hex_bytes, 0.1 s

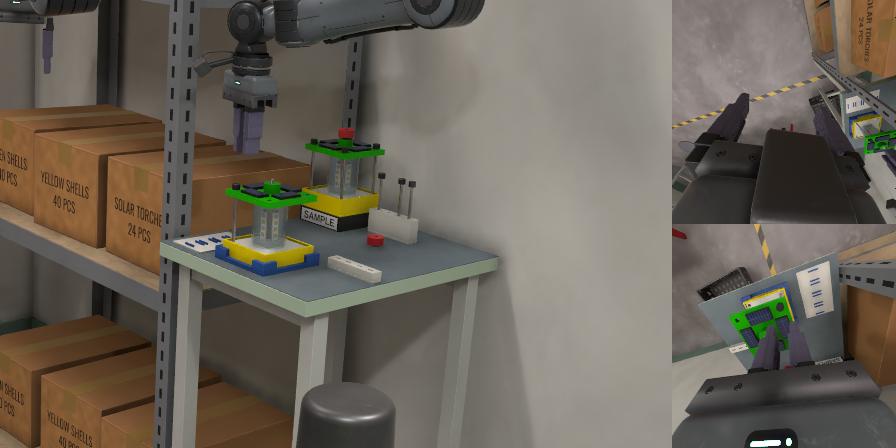R -123 364 1855, -1 100 1, -60 -1 80, 18. L -532 267 1931, 0 100 0, 97 0 24, 94. Base. Camera 1339, 2 25 97, 100 -8 0

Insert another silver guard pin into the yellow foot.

7198347548087FC907BE6800800800800800800000800800800
